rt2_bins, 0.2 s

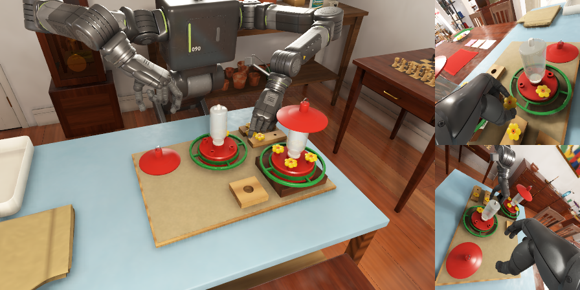R 485 -306 1031, 1 -1 -100, 43 90 0, 62, tips 15 8 124, 24 85 126, 7 85 126, -10 40 66, -22 39 59. L 509 -31 890, -18 -19 -97, -74 67 1, 16, tips 15 -25 124, 15 -67 125, 6 -45 62, -10 -41 57, -22 -41 51. Base. Camera 1129 -451 1405, -71 35 -61, 43 90 1

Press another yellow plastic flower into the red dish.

0 128 128 128 128 128 128 89 128 128 128 128 128 128 128 128 128 128 128 128 128 128 128 131 109 128 128 127 98 253 128 128 128 128 128 128 128 128 128 128 128 128 127 127 127 128 128 128
